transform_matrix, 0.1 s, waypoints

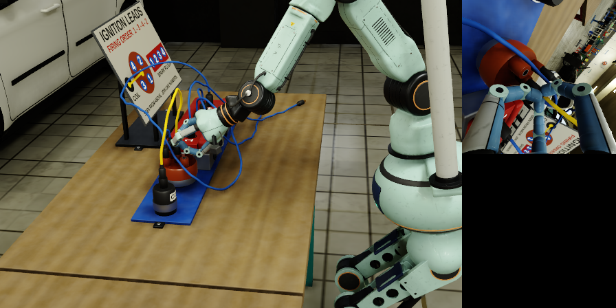R 568 223 125, 84 1 -54, 54 -3 84, 2, tips 0 -4 127, 11 4 133, -10 6 133. Base. Camera 155 1640 770, 17 -89 -42, -98 -17 -3
matrix: 0.008 0.538 0.843 0.568 0.999 -0.033 0.012 0.223 0.034 0.842 -0.538 0.125; gripper: 0.002; thumb: 0.000 -0.004 0.127; index: 0.011 0.004 0.133; middle: -0.010 0.006 0.133
base: 0.000 0.000 0.000

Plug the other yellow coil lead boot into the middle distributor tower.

matrix: 0.009 0.556 0.831 0.569 0.999 -0.037 0.014 0.223 0.038 0.831 -0.556 0.130; gripper: 0.000; thumb: 0.000 -0.001 0.126; index: -0.006 -0.003 0.119; middle: 0.007 -0.004 0.119
